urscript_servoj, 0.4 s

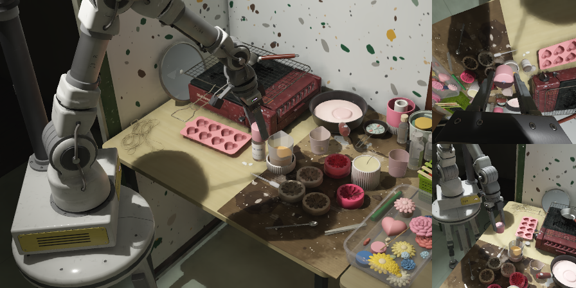R joints -19 19 3 119 -2 28 0, 447 172 182, 22 9 -97, -40 91 -1, 42. Torso joints 222. Camera 328 -1160 1179, 1 79 -61, 100 -6 -7
servoj([-0.3315, 0.3281, 0.0584, 2.0786, -0.0374, 0.4920, -0.0011])
rq_move(120)
set_torso([0.222])

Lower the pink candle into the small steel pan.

servoj([-0.5687, 0.4136, 0.0348, 1.9075, -0.1113, 0.5820, 0.2683])
rq_move(151)
